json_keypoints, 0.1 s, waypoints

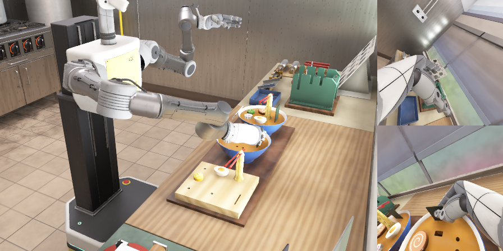R 728 -8 136, 7 86 -51, 100 -4 7, 0, tips 17 42 134, 17 60 135, 7 49 68, -11 47 60. L 403 521 417, 99 -11 -10, -11 -99 -2, 104, tips 9 10 133, 25 -112 135, 6 -113 135, -11 -113 131. Base. Camera 1031 -1149 762, -41 79 -46, 89 46 0
{"right": {"points": [719.1, -111.3, 197.4, 717.9, -8.0, 135.5, 737.8, -8.9, 136.9], "thumb": [17.2, 42.4, 134.1], "index": [17.4, 60.1, 135.4], "middle": [7.1, 48.6, 67.8], "ring": [-10.7, 47.1, 60.0]}, "left": {"points": [284.0, 534.3, 428.7, 395.9, 460.0, 415.7, 409.5, 582.9, 418.7], "thumb": [8.8, 9.9, 133.1], "index": [24.9, -112.5, 134.8], "middle": [6.5, -112.5, 135.3], "ring": [-11.4, -113.3, 131.3]}, "base": [0.0, 0.0, 0.000]}

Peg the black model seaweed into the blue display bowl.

{"right": {"points": [719.0, -128.8, 209.4, 714.4, -25.4, 147.3, 741.1, -26.6, 149.1], "thumb": [16.1, 36.7, 133.7], "index": [16.3, 65.1, 135.1], "middle": [7.1, 49.6, 71.8], "ring": [-10.7, 45.1, 65.0]}, "left": {"points": [283.9, 534.2, 428.7, 395.8, 459.9, 415.7, 409.5, 582.8, 418.8]}, "base": [-0.2, 0.5, 0.001]}
